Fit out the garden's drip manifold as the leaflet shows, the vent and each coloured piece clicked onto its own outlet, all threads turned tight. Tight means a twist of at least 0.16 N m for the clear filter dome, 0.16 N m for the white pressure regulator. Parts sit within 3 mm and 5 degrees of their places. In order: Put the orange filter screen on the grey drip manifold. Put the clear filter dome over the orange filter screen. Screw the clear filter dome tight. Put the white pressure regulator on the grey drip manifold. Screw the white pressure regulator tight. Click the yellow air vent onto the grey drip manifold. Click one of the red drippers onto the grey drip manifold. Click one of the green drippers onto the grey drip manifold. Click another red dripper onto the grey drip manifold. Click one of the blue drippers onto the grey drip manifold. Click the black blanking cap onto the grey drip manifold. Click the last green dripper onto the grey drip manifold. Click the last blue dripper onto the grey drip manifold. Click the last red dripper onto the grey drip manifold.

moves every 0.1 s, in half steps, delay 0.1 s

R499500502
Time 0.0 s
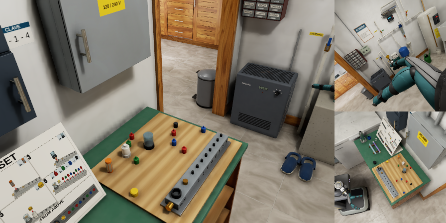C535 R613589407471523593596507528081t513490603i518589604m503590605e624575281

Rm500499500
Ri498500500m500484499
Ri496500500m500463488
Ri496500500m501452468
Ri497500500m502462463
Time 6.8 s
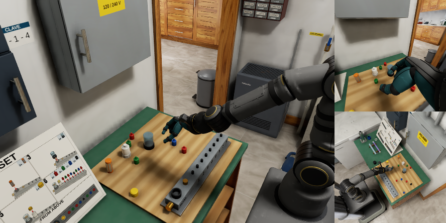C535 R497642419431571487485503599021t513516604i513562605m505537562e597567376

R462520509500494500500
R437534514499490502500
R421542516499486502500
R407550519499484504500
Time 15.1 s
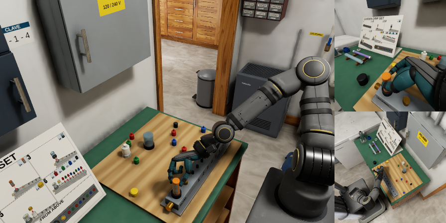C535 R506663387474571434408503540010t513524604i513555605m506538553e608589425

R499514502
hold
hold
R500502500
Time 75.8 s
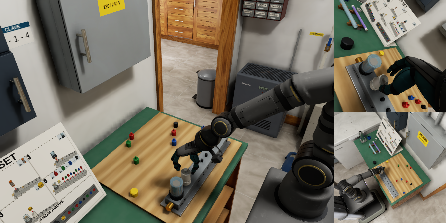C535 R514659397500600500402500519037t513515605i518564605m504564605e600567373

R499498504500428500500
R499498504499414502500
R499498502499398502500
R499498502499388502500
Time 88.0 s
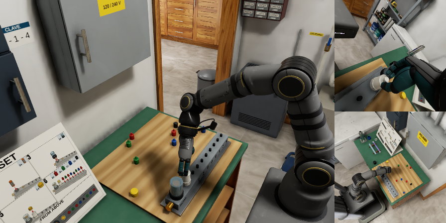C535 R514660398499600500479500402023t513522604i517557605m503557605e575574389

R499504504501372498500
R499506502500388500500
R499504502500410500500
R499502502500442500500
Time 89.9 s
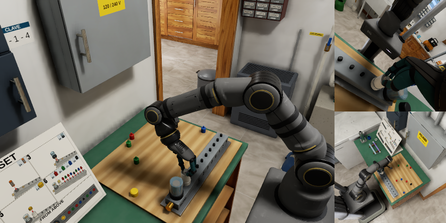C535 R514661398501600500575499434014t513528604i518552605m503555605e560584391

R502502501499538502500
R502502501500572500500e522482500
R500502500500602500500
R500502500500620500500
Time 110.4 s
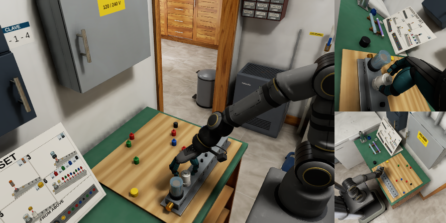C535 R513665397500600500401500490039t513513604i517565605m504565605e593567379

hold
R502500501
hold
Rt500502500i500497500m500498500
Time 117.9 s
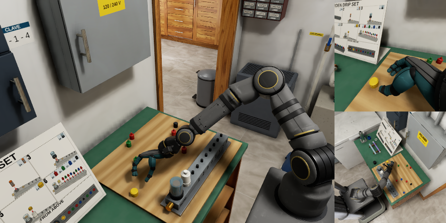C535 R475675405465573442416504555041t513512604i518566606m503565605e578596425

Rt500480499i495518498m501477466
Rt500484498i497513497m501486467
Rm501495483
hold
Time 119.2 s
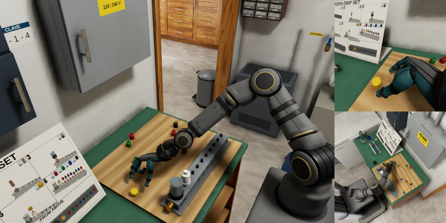C535 R473677402465573442416504555037t513504605i513570605m505537563e575596424

R494508487t500502500i500499500
R494508489t500505500i500492499m500500499
R492510488t500501500i500498500
R492510488t500504500
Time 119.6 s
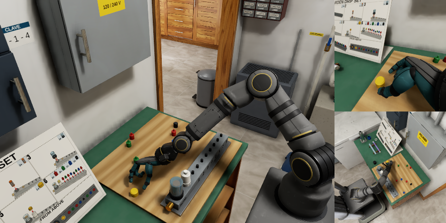C535 R472679399465573442416504555031t513508605i513566605m505537563e572597423

R492510488t500504500
R494510489t500508499i501492499
R495512490t500501500i500501500m500500501
R495512491t500505500i500496500m500500501
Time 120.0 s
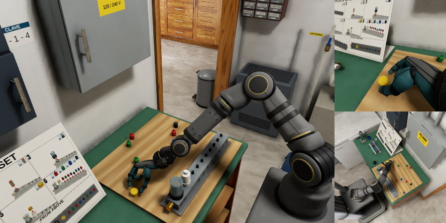C535 R471681397465573442416504555025t513513604i513563605m505537562e570597421

R494512493t500499500i500504500
R498508495i500502500
R501504498
hold
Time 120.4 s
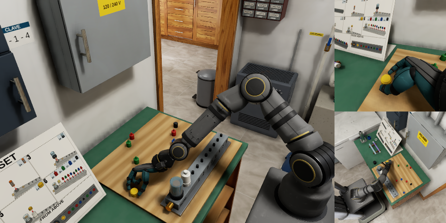C535 R470683396465573442416504555022t513515604i513563605m505537563e568599421

hold
Rt500503500i500498500
Rt500505500i500496500
hold
Rt500504500i500496500
Rt500504500i500496500
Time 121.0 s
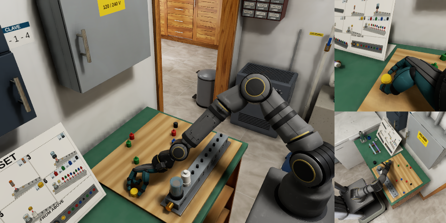C535 R470683396465573442416504555019t513518604i513561605m505537563e568599421

Ri500496500
Rt500503500i500496500
Rt500501500i500499500
Rt500505499i500495499m500500499
Rt501510498i501491498m500500497
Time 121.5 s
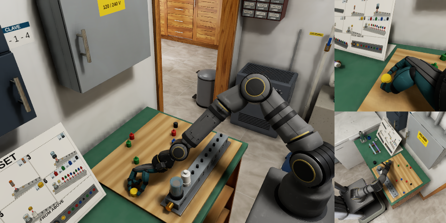C535 R470683396465573442416504555015t513520604i513558605m505537563e568599421

R500496500t501512497i501489497
R504480501t501512497i502488497m500500497
R510462502m500500497
R533446504500498500500
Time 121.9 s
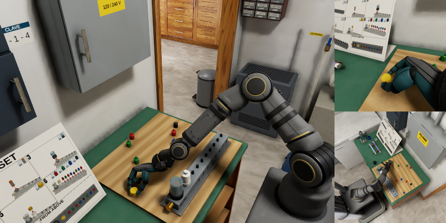C535 R470681395465573442416504555013t513522604i513557605m505537559e568598420

R555436507499494502500i501488497m500500497
R581434508500490500500
R591436508500490500500
R598438508498488499500m500500498
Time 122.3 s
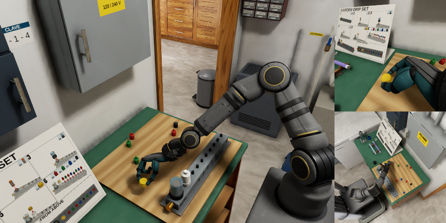C535 R481670396467573441414503552012t513522604i513557605m505537556e580591421

R600438509498488499500
R600436509498488499500
R598438508500488500500m500501498
R590448507500488500500
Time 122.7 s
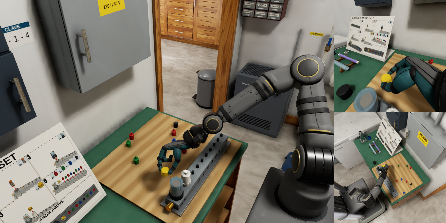C535 R500658398471573439411504546013t513522604i513557605m505537555e603587423

R579462507497490501500
R554488506497492501500
R531512504
R510518502
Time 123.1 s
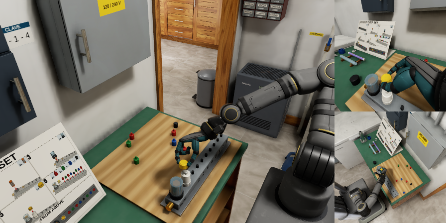C535 R513653399474573437409503541013t513522604i513557605m505538553e622590422

hold
hold
R500500500
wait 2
R502508501
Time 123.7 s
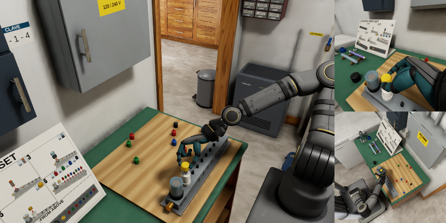C535 R514655399474573437409503541013t513522604i513557605m505538553e623592423

R502514501
R502518501
R499516502
R499516502
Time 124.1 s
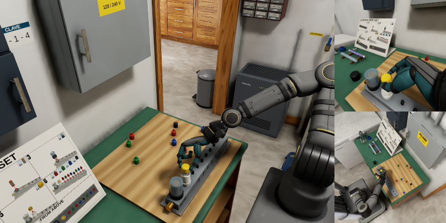C535 R514658399474573437409503541013t513522604i513557605m505538553e623593424

R499514502
R500510500
R500504500
hold
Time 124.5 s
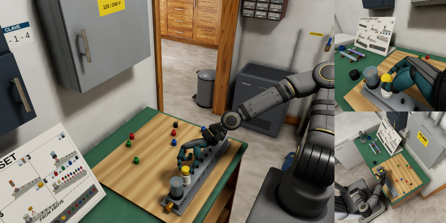C535 R514660399474573437409503541013t513522604i513557605m505538553e622593425

hold
R499504502t501520494i503480493
R499510502t503531487i505470486m500500501
R500514500t503533485i505468484
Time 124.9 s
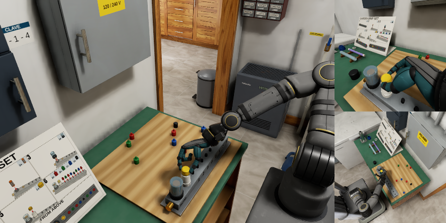C535 R514660399474573437409503541013t513522604i513556605m505538553e622593425

R500516500t503534484i505468483m500500499
R500518500i505468484m500500499
R498522499501500498500t502533485
hold
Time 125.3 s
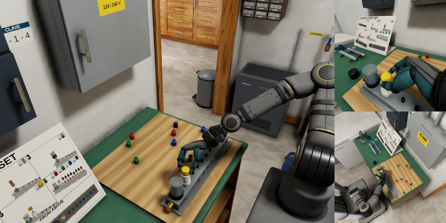C535 R514662399474573437409503541011t515523604i514555605m505538553e621594425

R498514499
R498506499
R498498499
R498490499
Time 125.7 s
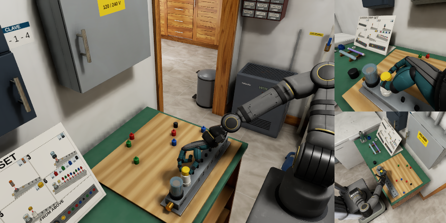C535 R514662399474573437409503541011t515523604i514555605m505538553e621594426

R498486499
R500486500
Rt505533484
hold
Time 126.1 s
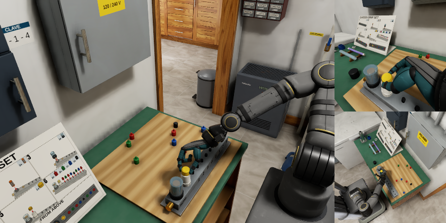C535 R514661398475573437409504541011t511523604i513556605m505538553e621593424

hold
R499492504t504518494i503482494
R499494504t500500501i500499500
Rt500499500i500501500
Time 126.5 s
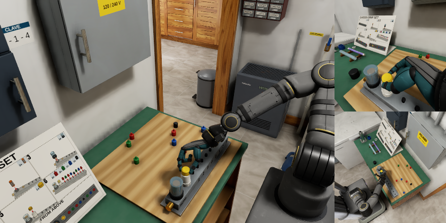C535 R514661398475573437409504541012t511523604i513556605m505538553e621593424

Rt500499500i500502500
Rt500500499i500502500
Rt500499499i500502500
Rt501493500i500507500m500499504
Rt502492500i500506500m500499506
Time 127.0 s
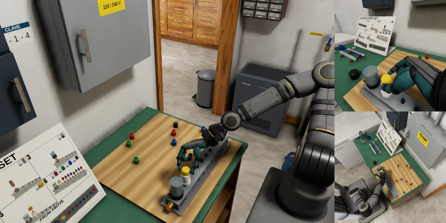C535 R514660399474573437409503541017t510519604i512559605m505538553e621593424

Rt502495500i500504500m500498506
Rm500500505
R499494502t501502500i501499500m500500505
R497478507500502500500t501512499i501489499m500501502
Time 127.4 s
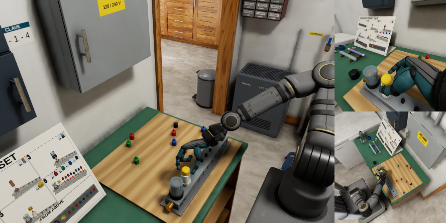C535 R514660399474573437409503541025t512513604i512564605m505536559e621593424

R490470520500504500500t500504500i500497500m500500502
R473480547497510501500t501510499i501490498m500501500
R456498573497516501500t500498501i500503501m500500501
R446514593497520503500
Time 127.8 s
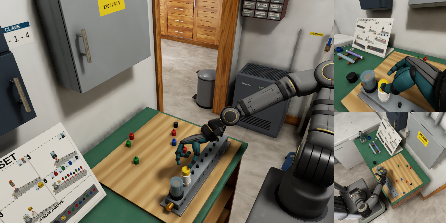C535 R512656402473573437410503543015t513520604i513558605m505536562e621592424

R442522598497522501500i499505501
R442526600499524502500
R442526600499524502500
R441526601499524504500
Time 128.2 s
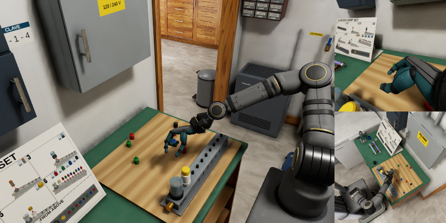C535 R502660420464571440416504555018t513518605i513561606m505536562e613596429

R441526601499524504500
R441526601499524502500
R442526600499524502500
R442526600499524502500
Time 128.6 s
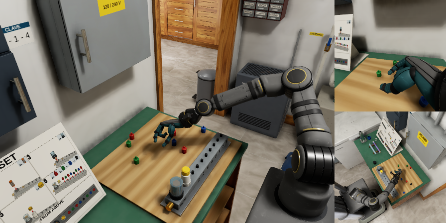C535 R490665439454570445425503566018t513518605i513561606m505536562e603602434

R442526600499524504500
R441526601499524504500e437552512
R442526598499524502500e435554507
R446526593499524502500
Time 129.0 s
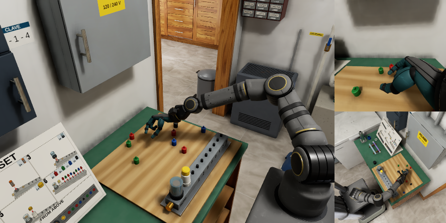C535 R479669458446568451435503576018t513518605i513561606m505536562e592610437

R453522582499522502500
R462516564499516502500
R474510544499512502500
hold
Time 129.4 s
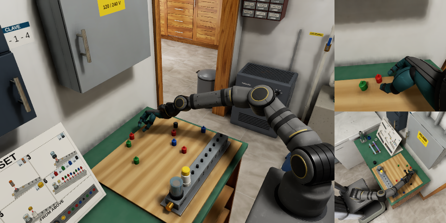C535 R470674474439567457445504584018t513518605i513561606m505536562e580620437

R497502507
hold
hold
R488504493
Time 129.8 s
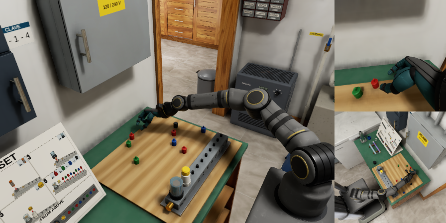C535 R468674476438567459448504585018t513518605i513561606m505536562e578622436

R475510486
R466520478
R466524478
R471524480
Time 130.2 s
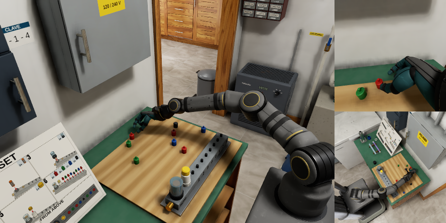C535 R464677473438567459448504585018t513518605i513561606m505536562e574623435

R478524485
R485520490
R490520494
R494512498
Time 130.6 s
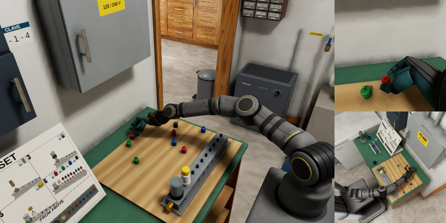C535 R460681471438567459448504585018t513518605i513561606m505536562e570627433

R498506499
hold
hold
hold
hold
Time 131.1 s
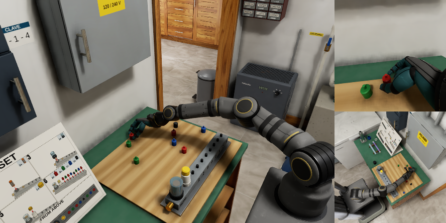C535 R459683471438567459448504585018t513518605i513561606m505536562e569628433

hold
R500498500
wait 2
Rt500507500i500494500
hold
Rt500507500i500494500
Rt500505500i500494500
Rt500505500i501494500
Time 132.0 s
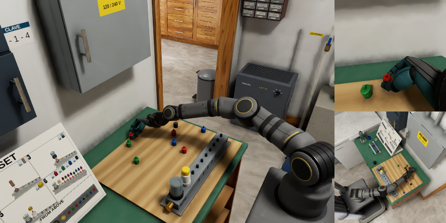C535 R459683470438567459448504585010t513524605i513556606m505536562e569628433

Rt500504499i501496499
Rt500508497i501492497m500500498
Rt501513495i502488495m500500497
R503490497
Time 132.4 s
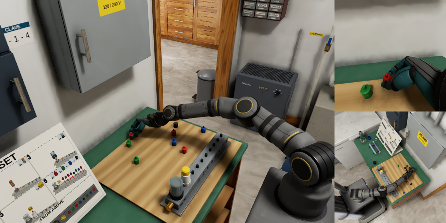C535 R459683471438567459448504585008t513525605i513554606m505536562e569628433

R507472494500498500500t501513496i502488496m500500497
R520460482500494500500m500500497
R541458462500490500500
R561466442500486500500
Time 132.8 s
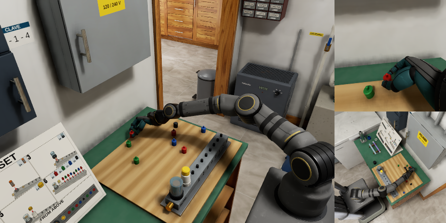C535 R460679469438567459447503585007t513526604i514554605m505537558e571624433

R575474429500482500500m500500497
R580480422500480500500
R582482418498478499500
R582482418498478499500t502512497m500500498
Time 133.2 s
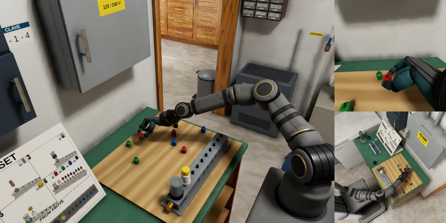C535 R473674457442567453439503579007t513526604i514554605m505537555e586612436

R583482419498478499500
R583484419500478500500
R582484418500478500500m500501499
R582484418498478499500
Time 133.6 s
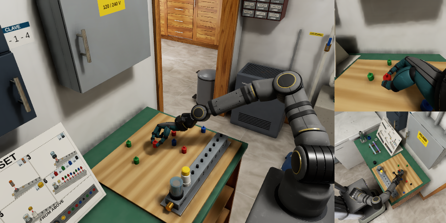C535 R489671441449567446429503571007t513526604i514554605m505537554e602606436

R582482418498478499500
R582482418498478499500
R581482420500478500500
R578484423499478502500
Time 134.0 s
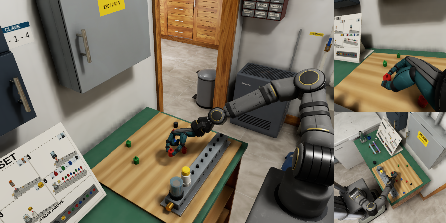C535 R504668426457567440421503561007t513526604i514554605m505538553e617603432

R573484428497480501500e577516474
R558492441498484499500e562518479
R539506460498488499500e539518489
R521512480
